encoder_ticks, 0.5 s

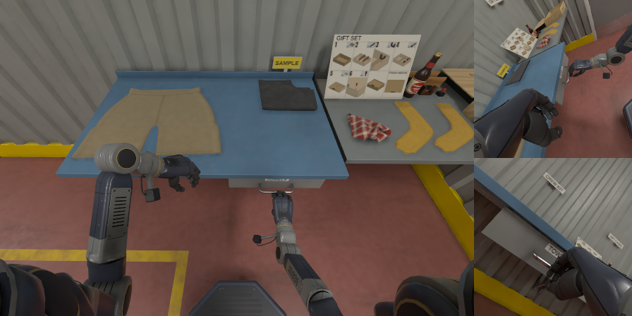R joints 4 -3 -15 47 17 42 -13, 493 -158 717, 74 -1 -68, 68 -1 74, 3, tips 15 37 124, 21 56 126, 4 53 124, -13 57 122, -27 58 109. L joints 47 18 -44 109 43 -96 -42, 420 155 953, 0 0 -100, -56 83 0, 20, tips 15 -29 125, 21 -65 126, 4 -64 125, -12 -65 122, -28 -66 110. Torso joints 655. Base. Head 0 53. Camera 105 1 1508, 61 0 -79, 0 -100 0
2098,2015,1880,2578,2244,2526,1904,3,15,37,124,21,56,126,4,53,124,-13,57,122,-27,58,109,2577,2256,1547,3293,2539,953,1566,20,15,-29,125,21,-65,126,4,-64,125,-12,-65,122,-28,-66,110,655,0,0,2048,2049,2647

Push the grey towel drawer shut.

1887,2022,2072,2575,2270,2521,1895,8,15,37,124,21,56,126,3,63,128,-13,57,122,-27,58,109,2575,2260,1548,3291,2541,953,1569,21,15,-29,125,21,-65,126,4,-64,125,-12,-64,122,-28,-66,110,654,0,0,2048,2049,2646
